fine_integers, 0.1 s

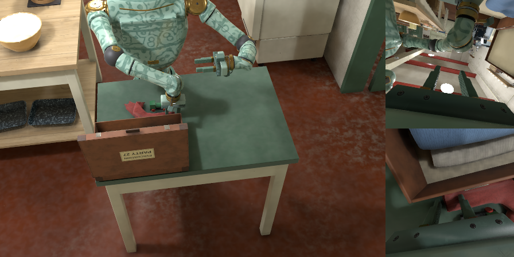R 519 69 14, 0 -8 -100, 0 -100 8, 42. L 499 198 298, 0 -100 0, 100 0 0, 45. Base. Camera 1883 31 1542, -64 6 -77, 12 99 -2
51890,6862,1430,30661,49,49,4168,49932,19777,29801,12059,12068,-12155,4487,0,0,0

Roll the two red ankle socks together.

51897,6654,1171,30675,41,67,3071,49993,19770,29813,12058,12073,-12157,4487,0,9,1
